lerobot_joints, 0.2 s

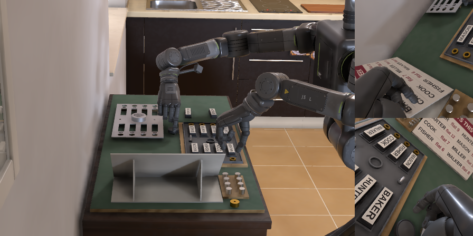R joints 79 30 -81 68 110 -68 -62, 546 -98 49, 0 0 -100, -4 100 0, 41, tips 15 8 125, 15 85 126, 6 44 74, -10 40 66, -21 39 60. L joints 95 84 -90 127 78 -57 22, 402 301 145, 0 0 -100, -91 41 0, 14, tips 15 -26 124, 15 -68 125, 7 -43 74, -10 -40 66, -21 -39 59. Torso joints 282. Base. Camera 607 1761 804, -4 -93 -37, -100 3 3
{"right_j1.pos": 79.0, "right_j2.pos": 29.8, "right_j3.pos": -80.9, "right_j4.pos": 67.6, "right_j5.pos": 110.1, "right_j6.pos": -67.6, "right_j7.pos": -62.2, "right_grip.pos": 43, "right_thumb_x.pos": 15.0, "right_thumb_y.pos": 8.2, "right_thumb_z.pos": 124.6, "right_index_x.pos": 15.2, "right_index_y.pos": 85.1, "right_index_z.pos": 125.7, "right_middle_x.pos": 6.4, "right_middle_y.pos": 43.6, "right_middle_z.pos": 74.4, "right_ring_x.pos": -9.8, "right_ring_y.pos": 40.2, "right_ring_z.pos": 66.2, "right_little_x.pos": -21.4, "right_little_y.pos": 39.3, "right_little_z.pos": 59.6, "left_j1.pos": 95.0, "left_j2.pos": 84.3, "left_j3.pos": -90.1, "left_j4.pos": 127.2, "left_j5.pos": 78.0, "left_j6.pos": -56.8, "left_j7.pos": 22.3, "left_grip.pos": 15, "left_thumb_x.pos": 14.9, "left_thumb_y.pos": -26.3, "left_thumb_z.pos": 123.8, "left_index_x.pos": 15.4, "left_index_y.pos": -68.1, "left_index_z.pos": 125.4, "left_middle_x.pos": 6.5, "left_middle_y.pos": -43.3, "left_middle_z.pos": 74.3, "left_ring_x.pos": -9.8, "left_ring_y.pos": -40.4, "left_ring_z.pos": 66.0, "left_little_x.pos": -21.3, "left_little_y.pos": -39.2, "left_little_z.pos": 59.4, "t1.pos": 281.6, "forward.pos": 0.0, "left.pos": 0.0, "turn_left.pos": 0.0}

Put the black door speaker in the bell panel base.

{"right_j1.pos": 77.6, "right_j2.pos": 29.4, "right_j3.pos": -80.8, "right_j4.pos": 66.7, "right_j5.pos": 109.7, "right_j6.pos": -66.8, "right_j7.pos": -63.2, "right_grip.pos": 37, "right_thumb_x.pos": 15.0, "right_thumb_y.pos": 12.2, "right_thumb_z.pos": 124.6, "right_index_x.pos": 15.2, "right_index_y.pos": 82.1, "right_index_z.pos": 125.7, "right_middle_x.pos": 6.5, "right_middle_y.pos": 43.6, "right_middle_z.pos": 74.5, "right_ring_x.pos": -9.8, "right_ring_y.pos": 40.2, "right_ring_z.pos": 66.3, "right_little_x.pos": -20.4, "right_little_y.pos": 39.3, "right_little_z.pos": 58.9, "left_j1.pos": 95.0, "left_j2.pos": 84.3, "left_j3.pos": -90.1, "left_j4.pos": 127.2, "left_j5.pos": 78.0, "left_j6.pos": -56.8, "left_j7.pos": 22.3, "left_grip.pos": 15, "left_thumb_x.pos": 15.0, "left_thumb_y.pos": -26.7, "left_thumb_z.pos": 123.8, "left_index_x.pos": 15.3, "left_index_y.pos": -68.3, "left_index_z.pos": 125.3, "left_middle_x.pos": 6.5, "left_middle_y.pos": -43.4, "left_middle_z.pos": 74.0, "left_ring_x.pos": -9.8, "left_ring_y.pos": -40.4, "left_ring_z.pos": 65.8, "left_little_x.pos": -20.7, "left_little_y.pos": -39.1, "left_little_z.pos": 58.8, "t1.pos": 281.5, "forward.pos": 0.1, "left.pos": 0.0, "turn_left.pos": 0.0}
